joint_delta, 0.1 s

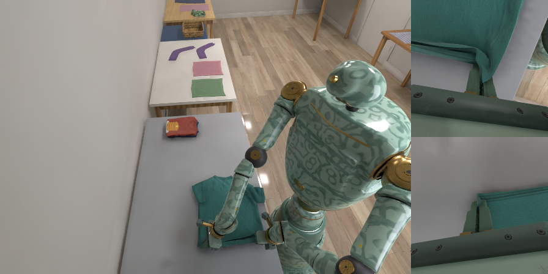R joints 61 -14 -111 19 -138 50 -109, 595 -29 29, 49 -10 -86, -35 -93 -9, 3. L joints 69 26 -121 99 53 -46 0, 357 66 22, 16 -30 -94, -90 34 -26, 3. Torso joints 446. Base. Camera 731 382 1135, -28 -66 -70, -91 42 -4

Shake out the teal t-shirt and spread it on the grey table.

R498501501499502495496497 L479480511518450374602497 B500500500
